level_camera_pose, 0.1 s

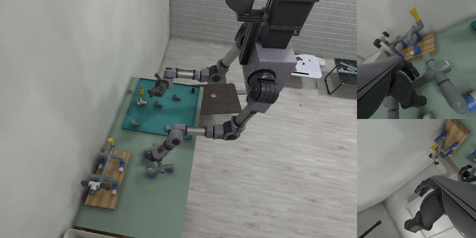R -107 1024 953, 0 -90 -44, -54 38 -75, 73, tips 15 3 124, 24 90 125, 5 91 125, -11 40 66, -27 38 60. L -83 1329 645, 0 100 0, 94 0 35, 53, tips 15 -13 125, 24 -82 125, 5 -80 126, -11 -41 66, -27 -37 60. Base. Camera 1428, 2 82 57, 100 -3 0
R473756488500410456446538425073t500500500i500500500m500500500r500500500l500500500 L479832411500600500594500535053t500500500i500500500m500500500r500500500l500500500 B500500500

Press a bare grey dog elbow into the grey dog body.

Rl500500499 L480826411500600500593500537056t500502500i500501500m500499500
